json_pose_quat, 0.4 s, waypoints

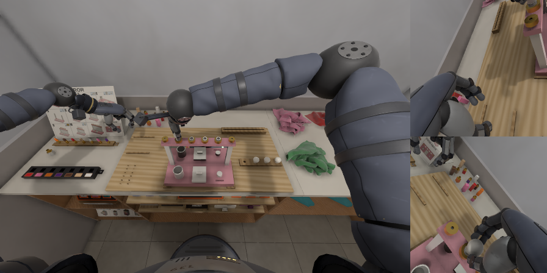R 493 107 1068, -1 0 -100, 93 37 0, 21, tips 15 28 124, 24 65 125, 6 65 125, -10 42 56, -22 42 51. L 564 356 1034, 1 0 -100, -64 77 0, 35, tips 16 -22 124, 23 -72 125, 6 -72 125, -10 -40 66, -21 -39 59. Base. Head 0 48. Camera 129 -1 1455, 67 0 -74, 0 -100 0
{"right": {"position": [0.493, 0.107, 1.068], "rotation": [0.004, -0.561, -0.828, 0.000], "gripper": 0.021, "thumb": [0.015, 0.028, 0.124], "index": [0.024, 0.065, 0.125], "middle": [0.006, 0.065, 0.125], "ring": [-0.010, 0.042, 0.056], "little": [-0.022, 0.042, 0.051]}, "left": {"position": [0.564, 0.356, 1.034], "rotation": [0.003, -0.340, 0.940, 0.000], "gripper": 0.035, "thumb": [0.016, -0.022, 0.124], "index": [0.023, -0.072, 0.125], "middle": [0.006, -0.072, 0.125], "ring": [-0.010, -0.040, 0.066], "little": [-0.021, -0.039, 0.059]}, "base": [0.000, 0.000, 0.000], "head": [0.001, 0.837]}

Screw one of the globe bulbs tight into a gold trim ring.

{"right": {"position": [0.494, 0.110, 1.068], "rotation": [0.002, -0.860, -0.511, 0.000], "gripper": 0.007, "thumb": [0.016, 0.045, 0.120], "index": [0.023, 0.057, 0.123], "middle": [0.006, 0.058, 0.122], "ring": [-0.011, 0.042, 0.056]}, "left": {"position": [0.563, 0.357, 1.034], "rotation": [0.003, -0.340, 0.940, -0.001], "thumb": [0.015, -0.022, 0.124], "middle": [0.006, -0.071, 0.125], "ring": [-0.010, -0.040, 0.065]}}
